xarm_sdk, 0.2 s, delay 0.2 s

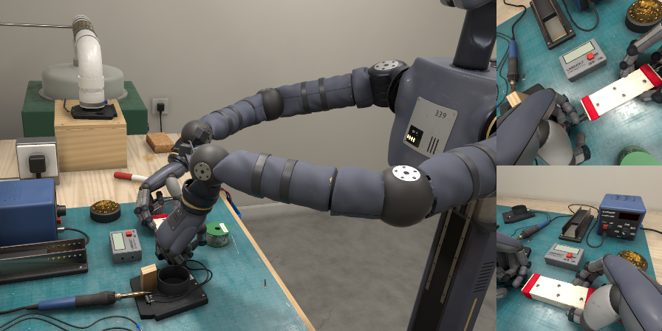R 690 -98 22, 0 59 -81, 100 1 1, 30, tips 15 24 124, 23 69 125, 6 69 125, -10 43 56, -22 42 51. L 662 18 12, -40 -22 -89, -91 -3 42, 5, tips 17 -32 106, 18 -62 108, 7 -44 74, -10 -40 66, -21 -39 59. Camera 860 745 533, -36 -85 -39, -93 35 9
right.set_servo_cartesian([689.8, -98.5, 21.9, 179.5, -36.0, 91.1])
right.set_gripper_position(264)
right.move_thumb(15.0, 23.9, 123.9)
right.move_index(23.4, 68.5, 125.2)
right.move_middle(5.8, 68.8, 125.1)
right.move_ring(-10.4, 43.0, 56.0)
right.move_little(-22.0, 41.6, 51.0)
left.set_servo_cartesian([661.6, 17.5, 12.2, 154.9, -10.6, -83.2])
left.set_gripper_position(48)
left.move_thumb(17.2, -32.2, 106.5)
left.move_index(17.9, -61.6, 107.7)
left.move_middle(6.7, -43.6, 74.3)
left.move_ring(-9.9, -40.3, 66.2)
left.move_little(-21.2, -39.2, 59.0)

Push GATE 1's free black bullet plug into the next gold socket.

right.set_servo_cartesian([689.3, -94.5, 16.6, 180.0, -35.9, 90.8])
right.set_gripper_position(131)
right.move_thumb(18.7, 57.7, 111.8)
right.move_index(21.5, 51.2, 120.0)
right.move_middle(6.0, 53.0, 118.3)
right.move_ring(-10.8, 42.6, 55.6)
right.move_little(-21.6, 41.6, 50.9)
left.set_servo_cartesian([662.2, 8.0, 9.6, 154.5, -10.8, -83.2])
left.set_gripper_position(51)
left.move_thumb(17.0, -32.1, 106.4)
left.move_index(17.8, -62.4, 108.5)
left.move_middle(6.7, -43.7, 74.5)
left.move_ring(-10.0, -40.2, 65.9)
left.move_little(-21.5, -39.5, 59.2)
